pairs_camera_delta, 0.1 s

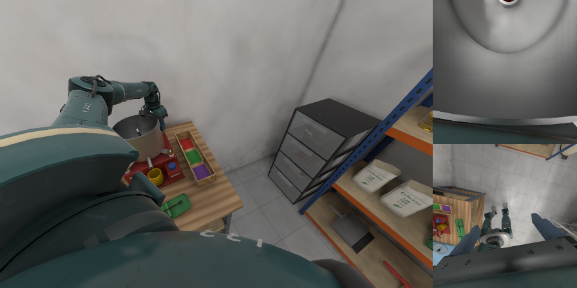R 365 -14 66, 0 73 68, 77 43 -46, 110. L -303 -91 780, -1 74 68, -88 -32 34, 31. Base. Head 39 43. Camera 1422, 0 -73 -68

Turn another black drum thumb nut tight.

R: position x=-1 y=+0 z=-1 | L: position x=-6 y=+2 z=-3 rotation rx=+0.2 ry=+0.3 rz=-0.1 grip=-1 | head pan=+0.1 tilt=+0.0
